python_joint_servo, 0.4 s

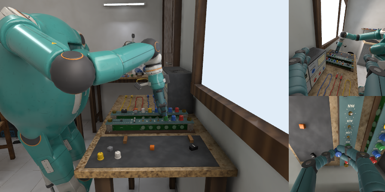R joints 58 48 -45 105 -120 96 146, 488 -185 94, 21 0 -98, -2 100 -1, 6, tips 0 -12 145, 12 8 146, -12 15 146. L joints 19 38 37 111 -60 91 -128, 368 293 339, 29 -96 -7, -96 -29 4, 126, tips 0 75 145, 12 -74 147, -12 -74 147. Torso joints 486. Base. Camera 425 -809 314, -1 97 -25, 100 1 -2
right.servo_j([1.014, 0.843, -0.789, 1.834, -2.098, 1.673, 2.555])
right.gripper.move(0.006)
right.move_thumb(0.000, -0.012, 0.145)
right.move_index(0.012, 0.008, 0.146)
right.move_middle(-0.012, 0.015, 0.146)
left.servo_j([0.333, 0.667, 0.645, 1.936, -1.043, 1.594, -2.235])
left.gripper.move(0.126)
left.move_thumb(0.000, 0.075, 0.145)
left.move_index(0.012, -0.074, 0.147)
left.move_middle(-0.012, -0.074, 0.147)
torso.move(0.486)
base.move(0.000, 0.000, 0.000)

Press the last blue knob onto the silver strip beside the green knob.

right.servo_j([1.005, 0.772, -0.832, 1.864, -2.148, 1.687, 2.646])
right.gripper.move(0.000)
right.move_thumb(0.000, -0.007, 0.144)
right.move_index(0.012, 0.005, 0.145)
right.move_middle(-0.012, 0.011, 0.145)
